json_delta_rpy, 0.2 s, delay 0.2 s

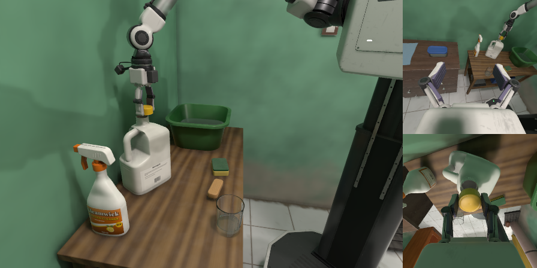R 589 -502 296, 0 0 -100, -84 -54 0, 47. L 545 278 524, 51 -81 -28, -82 -56 14, 96. Camera 849 184 517, -53 -74 -40, -82 58 2

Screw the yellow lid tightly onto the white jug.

{"right": {"grip": 0.38}}
